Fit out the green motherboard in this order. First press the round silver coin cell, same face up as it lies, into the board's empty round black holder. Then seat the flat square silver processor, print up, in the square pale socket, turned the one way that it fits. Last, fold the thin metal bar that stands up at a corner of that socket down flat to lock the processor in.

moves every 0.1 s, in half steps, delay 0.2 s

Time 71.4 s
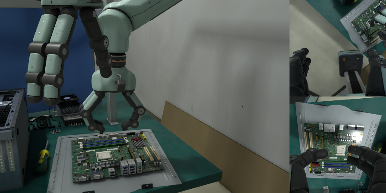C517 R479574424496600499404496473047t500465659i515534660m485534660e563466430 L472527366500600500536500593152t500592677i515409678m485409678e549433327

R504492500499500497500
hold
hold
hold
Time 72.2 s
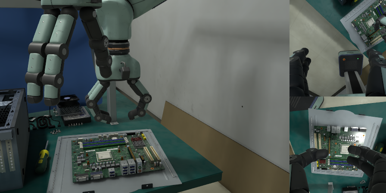C517 R483568424500600500404500474047t500465659i515534660m485534660e564463429 L472527366500600500536500593152t500592677i515409678m485409678e549433327

hold
hold
hold
hold
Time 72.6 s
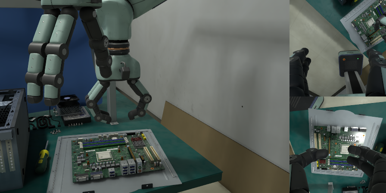C517 R483568424500600500404500474047t500465659i515534660m485534660e564463429 L472527366500600500536500593152t500592677i515409678m485409678e549433327

done
